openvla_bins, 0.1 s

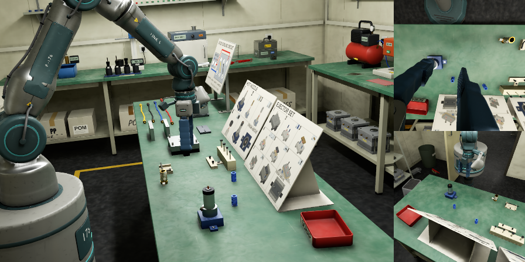R -27 37 1393, 7 95 30, 11 -30 95, 53. Base. Camera 684, -7 -95 -30

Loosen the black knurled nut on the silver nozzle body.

133 131 122 131 164 139 147 128 128 128
